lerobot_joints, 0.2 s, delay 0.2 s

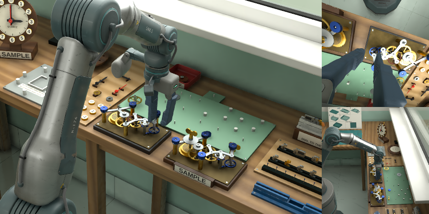R joints 8 25 100 1 55 6, 562 -68 58, 0 1 -100, 25 97 1, 29. Torso joints 25. Base. Camera -617 -439 934, 79 24 -56, 32 -95 5
{"j1.pos": 7.6, "j2.pos": 24.5, "j3.pos": 100.1, "j4.pos": 0.6, "j5.pos": 55.4, "j6.pos": 6.5, "grip.pos": 32, "t1.pos": 24.6, "forward.pos": 0.0, "left.pos": 0.0, "turn_left.pos": 0.0}

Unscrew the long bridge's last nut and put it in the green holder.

{"j1.pos": 8.9, "j2.pos": 29.0, "j3.pos": 92.8, "j4.pos": 0.4, "j5.pos": 58.2, "j6.pos": 5.4, "grip.pos": 32, "t1.pos": 24.6, "forward.pos": -0.1, "left.pos": -0.2, "turn_left.pos": 0.0}
